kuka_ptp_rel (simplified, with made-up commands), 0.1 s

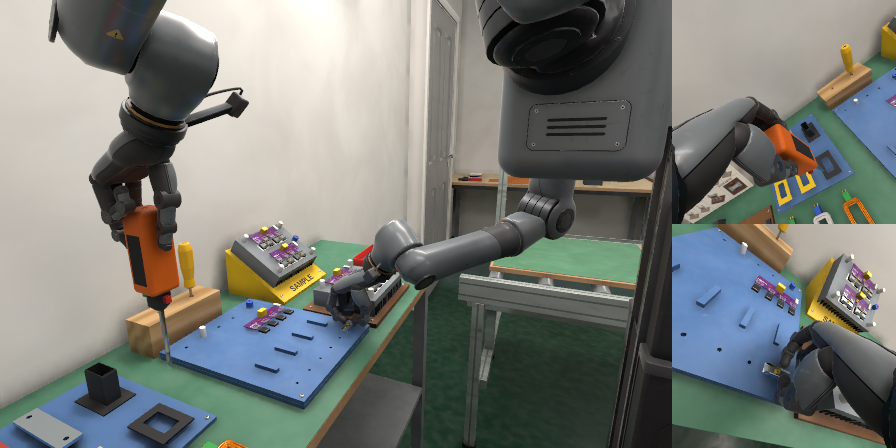R joints 0 12 -57 95 -28 -70 72, 421 8 7, 0 2 -100, 99 -11 0, 3, tips 16 31 108, 25 57 109, 6 44 65, -13 42 58. L joints 73 115 -90 115 -94 36 -152, 485 389 289, -3 -2 -100, -100 -9 3, 35, tips 15 -21 123, 26 -71 124, 6 -73 124, -14 -43 57. Torso joints 808. Base. Camera 38 665 414, 51 -82 -24, -85 -52 -2

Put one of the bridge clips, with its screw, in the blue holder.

R: PTP_REL {A1 -0.08, A2 -0.01, A3 0.14, A4 1.08, A5 0.17, A6 -0.85, A7 -0.67}
R: GRIP(9.5)
R: SET_thumb({thumb_x 1.0, thumb_y -2.7, thumb_z 0.0})
R: SET_index({index_x 1.0, index_y 5.4, index_z -0.2})
R: SET_middle({middle_x 0.0, middle_y 0.0, middle_z 3.1})
R: SET_ring({ring_x -0.1, ring_y -1.0, ring_z 3.1})
L: GRIP(20.0)
